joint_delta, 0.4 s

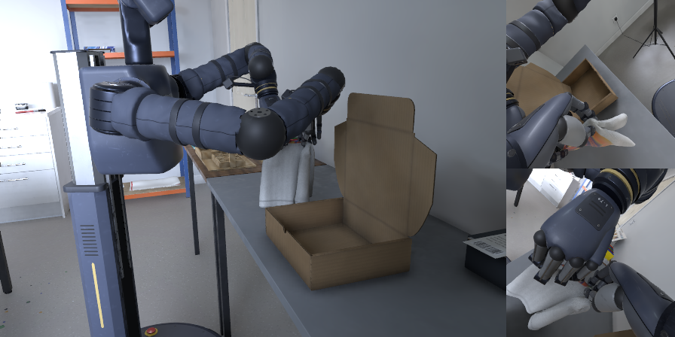R joints 81 22 -71 87 113 -70 -51, 488 54 217, 1 20 -98, -35 92 18, 0, tips 20 51 120, 20 64 127, 4 48 122, -13 50 122, -27 52 109. L joints 114 35 -101 125 94 -57 20, 392 27 217, 3 19 -98, -34 92 17, 1, tips 10 -43 122, 23 -56 125, 5 -60 126, -13 -54 122, -27 -53 109. Torso joints 636. Base. Camera 419 -1044 433, -7 96 -25, 100 7 -4

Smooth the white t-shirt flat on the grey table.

R499501500499500499498501t501529480i500468486m501496498r500500500l500500500 L500496500498498500502499t511462477i496523489m500515493r501506497l500500500 B500500500
